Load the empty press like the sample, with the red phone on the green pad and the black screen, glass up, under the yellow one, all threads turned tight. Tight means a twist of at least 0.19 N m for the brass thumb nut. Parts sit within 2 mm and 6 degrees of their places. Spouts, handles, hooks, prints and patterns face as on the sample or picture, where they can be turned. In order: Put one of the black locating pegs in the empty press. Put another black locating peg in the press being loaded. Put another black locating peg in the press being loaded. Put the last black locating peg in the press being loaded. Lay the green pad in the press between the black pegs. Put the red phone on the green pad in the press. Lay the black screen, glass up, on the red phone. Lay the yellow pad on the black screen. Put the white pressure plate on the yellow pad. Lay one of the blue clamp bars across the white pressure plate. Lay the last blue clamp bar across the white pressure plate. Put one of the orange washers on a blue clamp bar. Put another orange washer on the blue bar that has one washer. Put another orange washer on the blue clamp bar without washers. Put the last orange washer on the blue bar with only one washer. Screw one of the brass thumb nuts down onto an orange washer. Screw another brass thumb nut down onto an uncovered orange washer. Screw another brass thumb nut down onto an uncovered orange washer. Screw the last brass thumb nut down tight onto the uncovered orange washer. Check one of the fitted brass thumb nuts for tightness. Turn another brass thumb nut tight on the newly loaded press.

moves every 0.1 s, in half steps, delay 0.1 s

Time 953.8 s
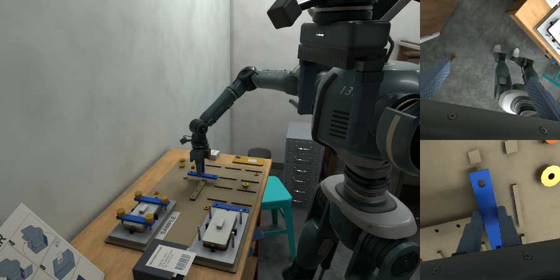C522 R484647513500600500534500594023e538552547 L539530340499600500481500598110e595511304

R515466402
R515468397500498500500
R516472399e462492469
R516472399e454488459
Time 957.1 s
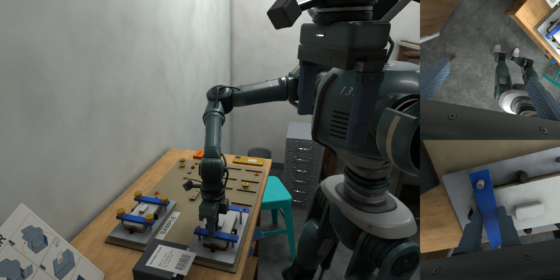C522 R497644418500600499531501595023e506559486 L539530340499600500481499598110e595511304

hold
R500500500500500500510
R500500500500500500508
hold
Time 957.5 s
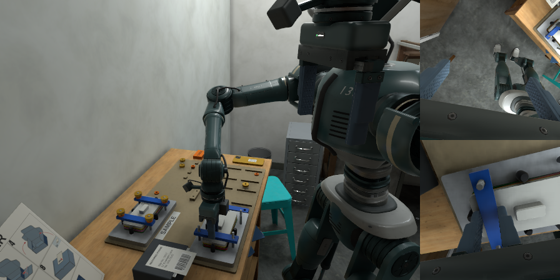C522 R497644418500600499531501595027e506559486 L539530340499600500481499598110e595511304

hold
R501498502
R503486510
R507476524500502500496e498474524
R517476550
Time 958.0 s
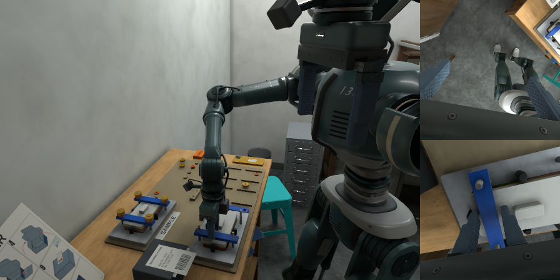C522 R497643418500600499531501595031e506558487 L539530340499600500481499598110e595511304

R525484576
R533492594
R535498602501502497500
R536502604
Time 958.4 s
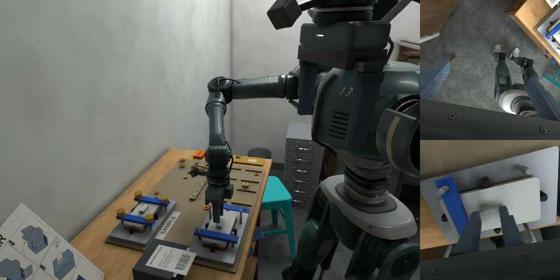C522 R502640433499600499531501595027e507553501 L539530340499600500481499598110e595511304

R535506602
R533508594500502500500
R528508581
R521508562
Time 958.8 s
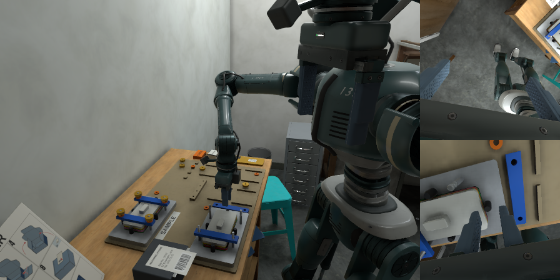C522 R509641455500600499533501594027e515552522 L539530340499600500481499598110e595511304

R515506542
R507502521
hold
R500500500
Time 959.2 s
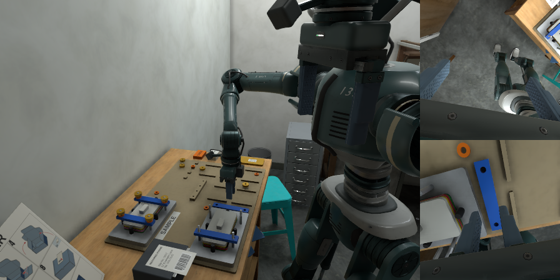C522 R513642464500600499533501594027e521552531 L539530340499600500481499598110e595511304

hold
R498504501500502500500
R483518507
R470536512e495510491
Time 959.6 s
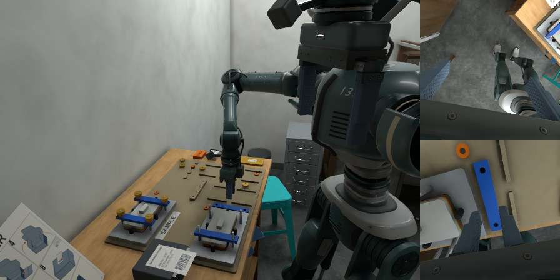C522 R512642465500600499534501594027e521552531 L539530340499600500481499598110e595511304

R472548511e492516486
R481550506499500498500e492520486
R492542502
R498528501
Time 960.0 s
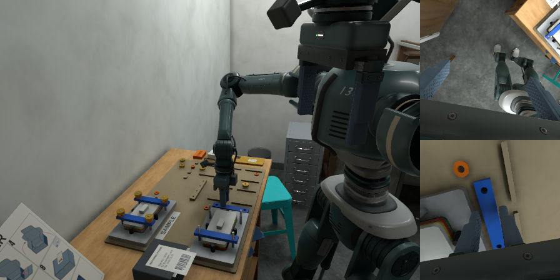C522 R507653467501600499534501594027e519556528 L539530340499600500481499598110e595511304

R500520500
R500514500
R500508500
hold
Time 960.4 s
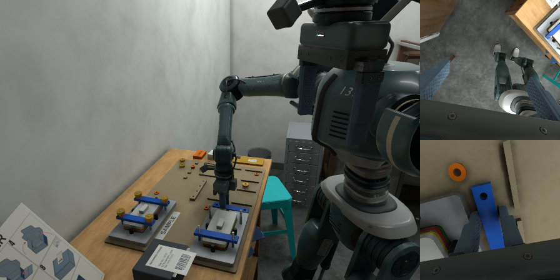C522 R507656467501600499534501594027e519558527 L539530340499600500481499598110e595511304

hold
hold
R500500500500500500492
hold
hold
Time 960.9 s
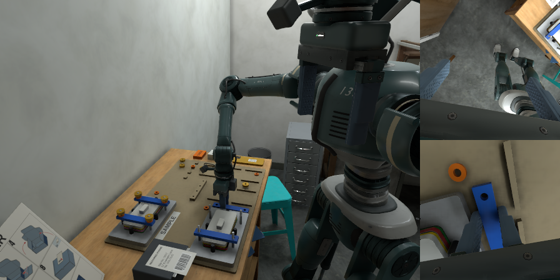C522 R507656467501600499534501594023e519558527 L539530340499600500481499598110e595511304

hold
R500490500
R500472500
R496452489
R493438472
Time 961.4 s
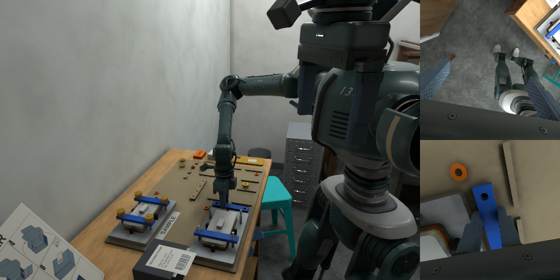C522 R507653467501600499534501594023e519555528 L539530340499600500481499598110e595511304

R489430456500498500500
R486428448
R486434448500498500500e476464465
R489448453500498500500e479472463
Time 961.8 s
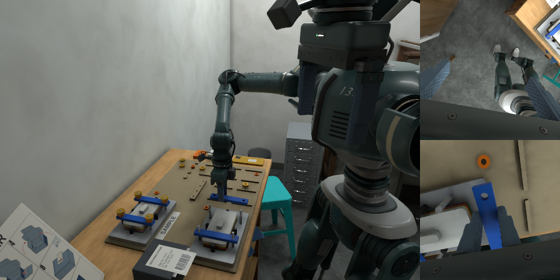C522 R505639458501600499533501594023e517551525 L539530340499600500481499598110e595511304

R491470464500498500500
R493490476500498500500
R496502489
hold
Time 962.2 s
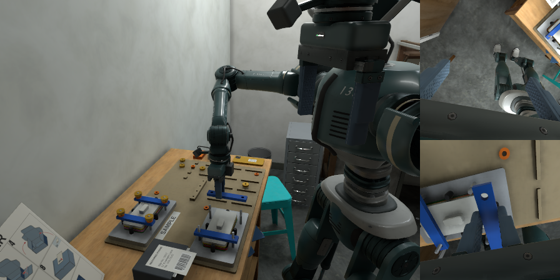C522 R503632450501600499532501595023e513547519 L539530340499600500481499598110e595511304

hold
R500500500
hold
R498504492
R494510481
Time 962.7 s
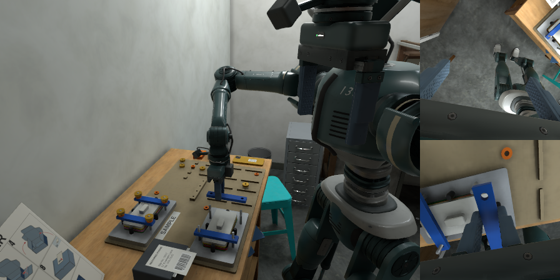C522 R503633450501600499532501595023e513547518 L539530340499600500481499598110e595511304

R493516476
R495520480
R496526489498498501500
R497536495
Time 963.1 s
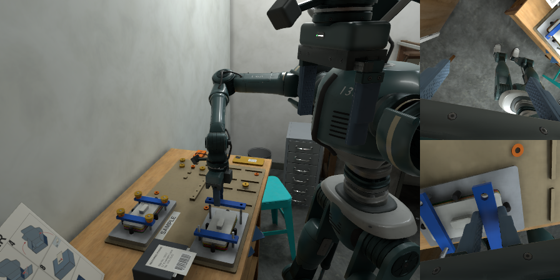C522 R501637445501600499531501595023e511550513 L539530340499600500481499598110e595511304

R500538500
R502530499
R502524499
R500520500
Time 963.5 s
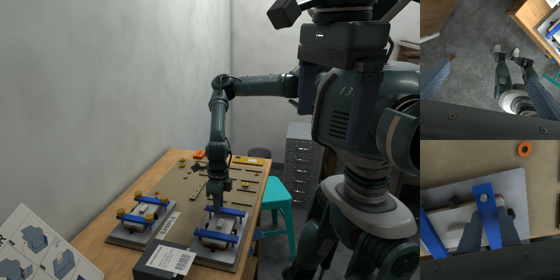C522 R501644445500600498531501595023e510554511 L539530340499600500481499598110e595511304

R500514500
R500506500
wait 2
R500500500
R500500500500500500510
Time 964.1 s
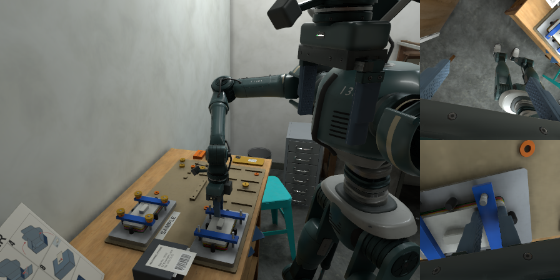C522 R501646445501600498531501595023e510555511 L539530340499600500481499598110e595511304

R500498500500500500508
hold
hold
R498496501
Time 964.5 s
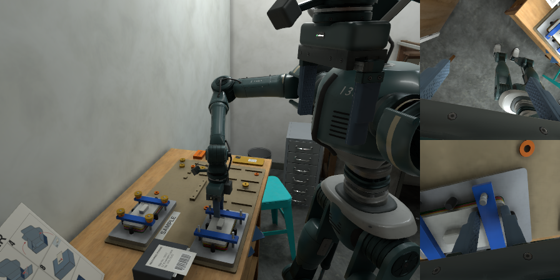C522 R501646445501600498531501595031e510555511 L539530340499600500481499598110e595511304

R498480504
R495462507
R488452523
R480454541
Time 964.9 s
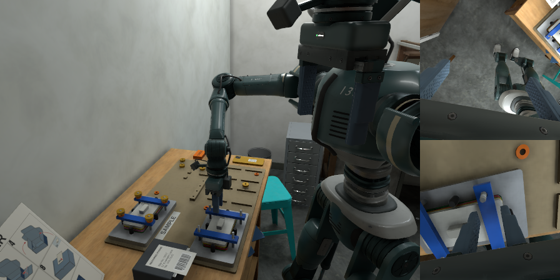C522 R501640446500600498531502595031e511553513 L539530340499600500481499598110e595511304

R470474561
R463496572e525486548
R465522568502500499500
R472538555
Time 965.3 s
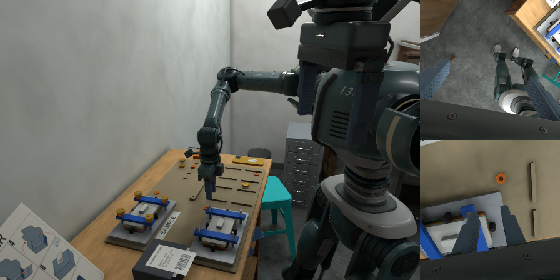C522 R494636459500600498531502595031e516549523 L539530340499600500481499598110e595511304

R485544534
R493536516501500502500
R498522505
hold
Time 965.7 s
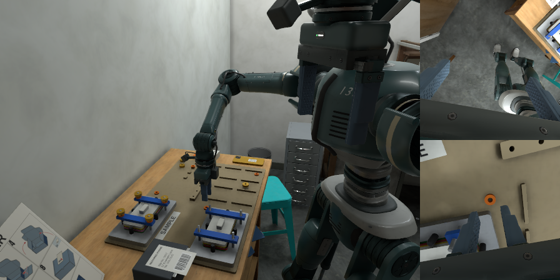C522 R491644466500600499531501595031e517552526 L539530340499600500481499598110e595511304

hold
hold
R498516501
R497534502
R497546502
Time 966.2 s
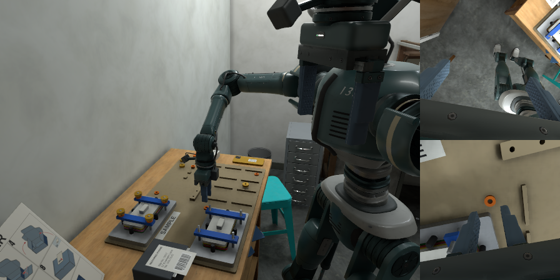C522 R491646466500600499531501595031e517553525 L539530340499600500481499598110e595511304

R498544501
R500536500
R500528500
R500516500
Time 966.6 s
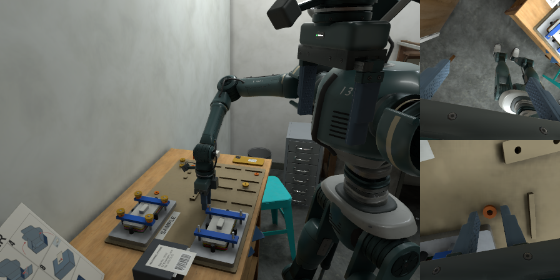C522 R490655466500600499531501595031e516558522 L539530340499600500481499598110e595511304

hold
hold
R500500500500500500485
hold
hold
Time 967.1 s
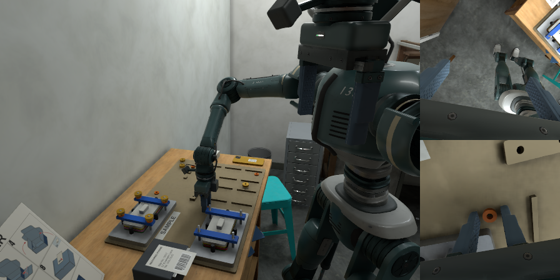C522 R490657466500600499531501595030e516559522 L539530340499600500481499598110e595511304

hold
hold
hold
R499490498
R500470496
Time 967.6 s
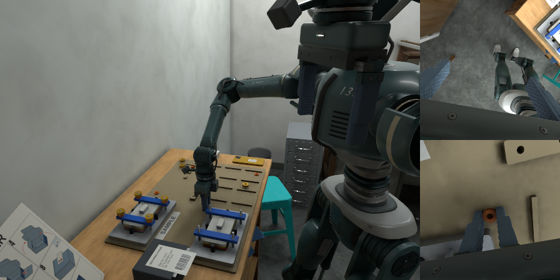C522 R490656466500600499531501595019e516558522 L539530340499600500481499598110e595511304

R498448485
R496432468
R493428447e481466471
R492434429e473466453
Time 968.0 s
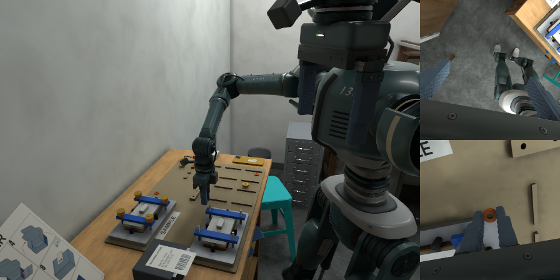C522 R490645461500600499531501595019e516554523 L539530340499600500481499598110e595511304

R491440415
R490450409500502500500
R492460405
R491470404
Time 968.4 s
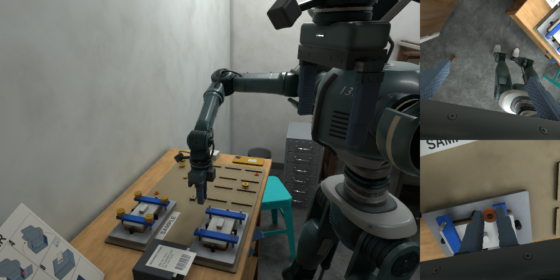C522 R488633443500600499532501595019e510548511 L539530340499600500481500598110e595511304

R490480409
R492492422
R494506441
R496516465
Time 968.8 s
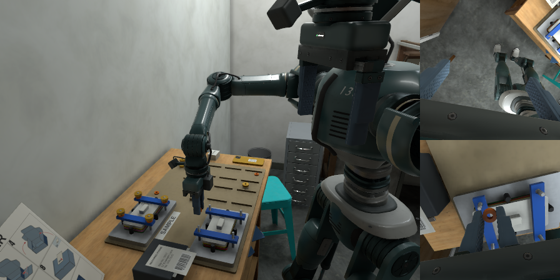C522 R486629423501600499532500595019e505549492 L539530340499600500481499598110e595511304

R498518485
R500510496
R499502498
hold
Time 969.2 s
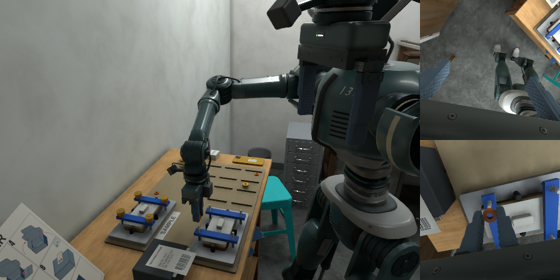C522 R486632421501600499532501595019e505551489 L539530340499600500481499598110e595511304

hold
R502520499
R502540499
R502546499500498500500
R502540499
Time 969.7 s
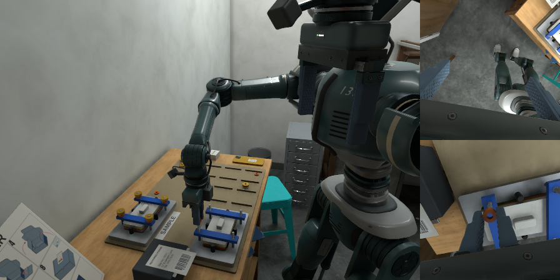C522 R486637421501600499532501595019e505555488 L539530340499600500481499598110e595511304

R502532499
R500524500
R500514500
hold
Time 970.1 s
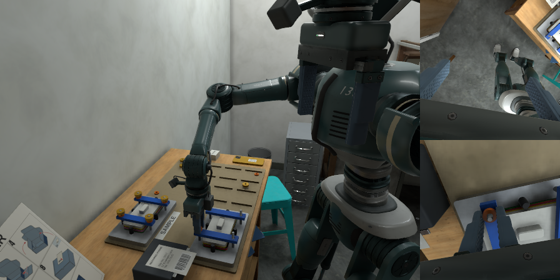C522 R486643421500600499531501595019e506557487 L539530340499600500481499598110e595511304

R500500500
hold
R500500500500500500508
hold
hold
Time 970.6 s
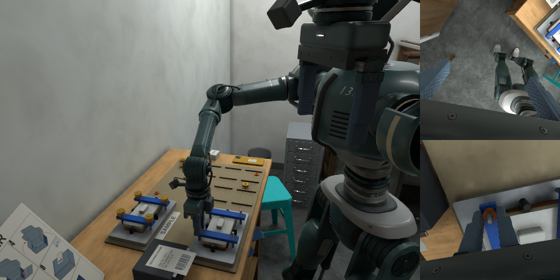C522 R486644421500600499531501595027e506558487 L539530340499600500481499598110e595511304

hold
R500496500500502500500
R503480505500508500500
R507462517500514500500e497468520
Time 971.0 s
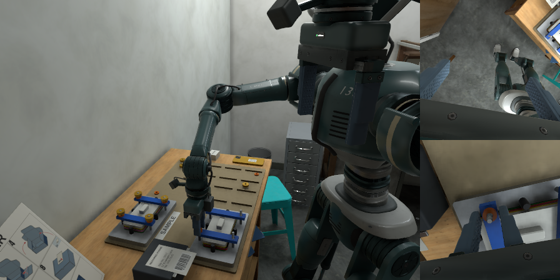C522 R487642421500600499533501594027e506557487 L539530340499600500481499598110e595511304

R521458541500520500500
R537464564500524500500
R548474585500528500500
R553486594499528498500
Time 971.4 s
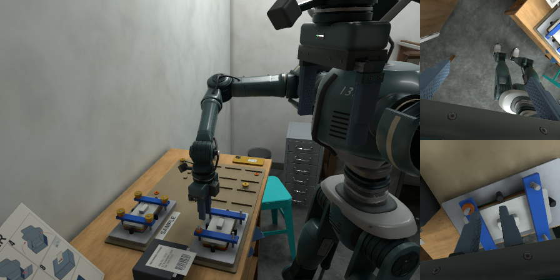C522 R492635431500600499546501589027e506551496 L539530340499600500481499598110e595511304

R557494596499528498500
R557500596502526499500
R558504598502526499500
R556506599501526497500
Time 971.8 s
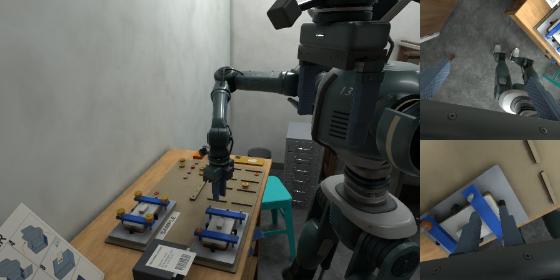C522 R505634455500600499565501576027e515548523 L539530340499600500481499598110e595511304

R555508597499528498500
R554510596500528500500e573502588
R557512596502526499500e588510586
R557512596502526499500e604518586
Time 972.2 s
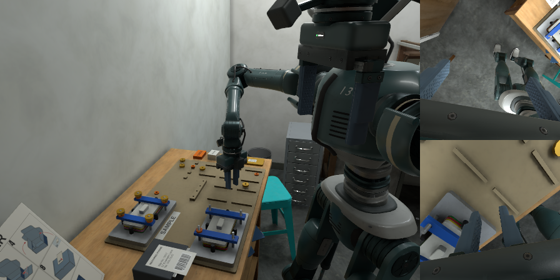C522 R517636476500600499579501561027e532549543 L539530340499600500481499598110e595511304

R557514596502528499500e619520580
R555514597500528500500e629510569
R553516597500526500500e632500554
R554516596502526499500e634494541
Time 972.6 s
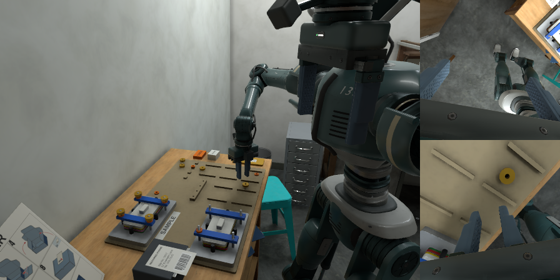C522 R528639494500600499589501546027e552551555 L539530340499600500481499598110e595511304

R556518595501528497500e631488529
R553518594499528498500
R548516588502526499500
R543514577502526499500
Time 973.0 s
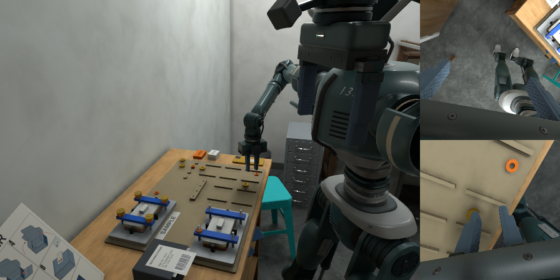C522 R539643515500600499596500527027e581549561 L539530340499600500481499598110e595511304

R534512559502528499500
R523508540500526500500e544494493
R511504519500516500500e528502496
R504502507e511502499
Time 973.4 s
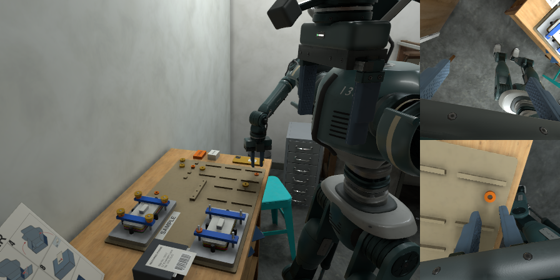C522 R546645526500600499600500509027e596546560 L539530340499600500481499598110e595511304

hold
hold
R498518504500500500503e477496504
R498534508e457492506
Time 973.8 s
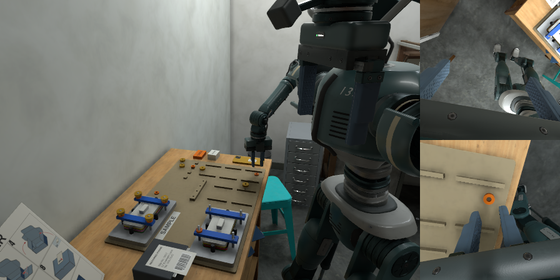C522 R546645526500600499600500508027e597546560 L539530340499600500481499598110e595511304

R499544507e448494506
R500544504e449502504
R502538499e455506502
R502528499e465508499
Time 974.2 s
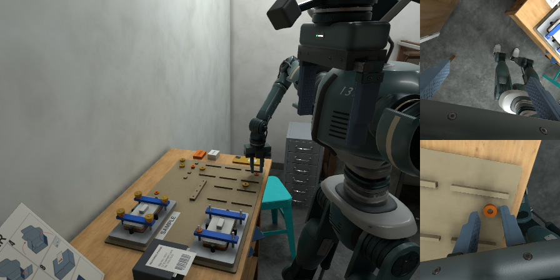C522 R546655527500600499600500508030e585546561 L539530340499600500481499598110e595511304

R500514500
hold
hold
R500500500500500500486
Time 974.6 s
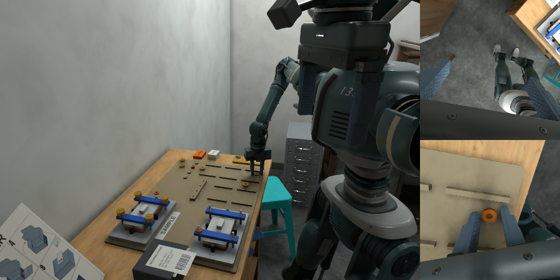C522 R546657527500600499600500508030e582546561 L539530340499600500481499598110e595511304

hold
hold
hold
R500498500
R496484493
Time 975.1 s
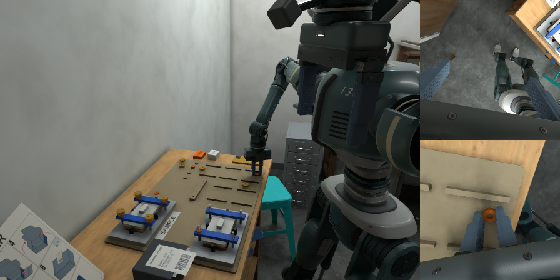C522 R546657527500600499600500508018e582546561 L539530340499600500481499598110e595511304

R493468483
R486464460
R475466436
R463470420
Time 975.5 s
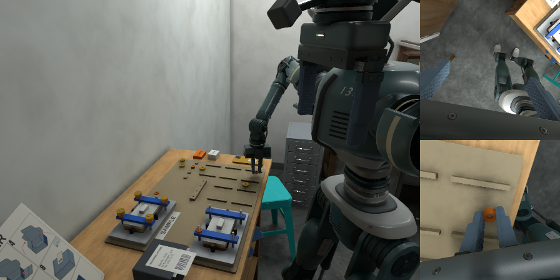C522 R544652523500600499600500508018e584545561 L539530340499600500481499598110e595511304

R460472413
R458474409
R458476409
R455476408
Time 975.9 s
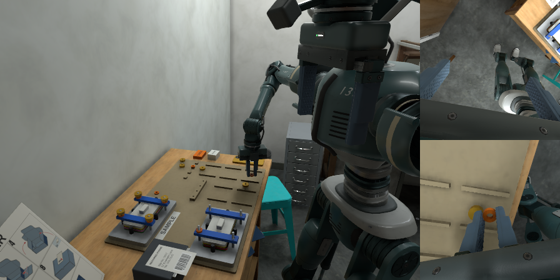C522 R535645502500600499600500508018e562552558 L539530340499600500481500598110e595511304

R456478410e391516458
R455480408e391516447
R457480407e396512439
R464480403
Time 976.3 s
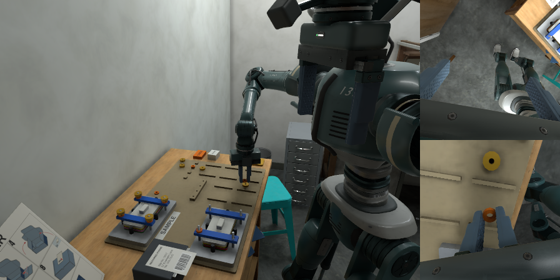C522 R525640482500600499600500508018e539556548 L539530340499600500481500598110e595511304

R465480402
R470480402
R475480399
R482480400e433504407
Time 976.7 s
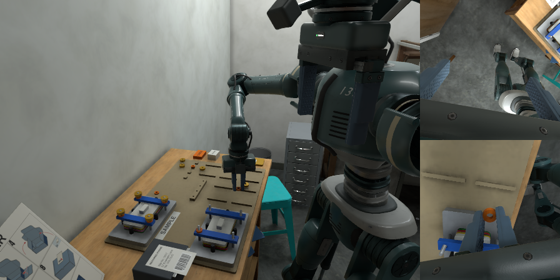C522 R518636461501600499600499508018e521558530 L539530340499600500481500598110e595511304

R487482399e441500405
R487482397
R490484398
R488486399
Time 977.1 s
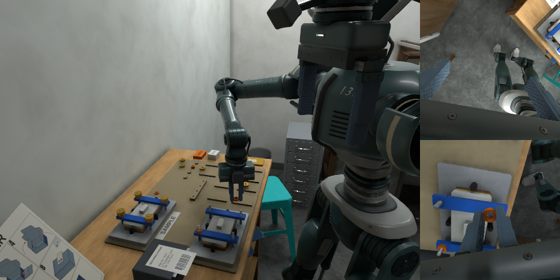C522 R516632442501600499600499508018e512558515 L539530340499600500481500598110e595511304

R488490401499500503500
R486494411
R484500424
R486508448
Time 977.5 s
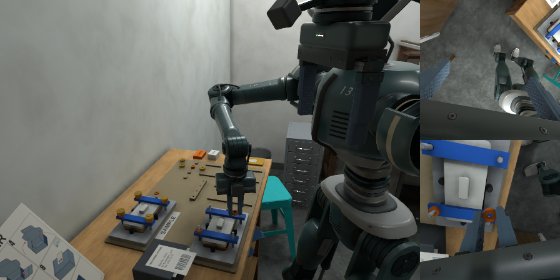C522 R513630421500600499600500508018e507560494 L539530340499600500481500598110e595511304

R492514470500500500500
R497512486
hold
hold
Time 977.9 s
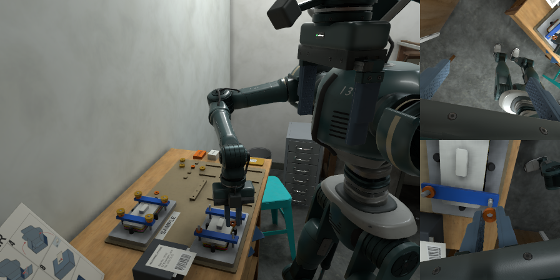C522 R511632413500600499600500507018e506561486 L539530340499600500481500598110e595511304

hold
R501520502
R501540502
R503546501
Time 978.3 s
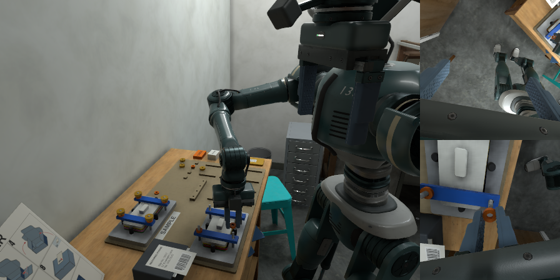C522 R512636413500600499600500507018e507564486 L539530340499600500481499598110e595511304

R502540499
R500532500
R500524500
R500514500
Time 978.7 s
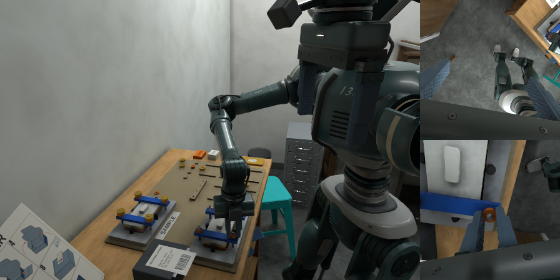C522 R512643413500600499600500507018e507567485 L539530340499600500481499598110e595511304

R500506500
hold
hold
R500500500500500500509
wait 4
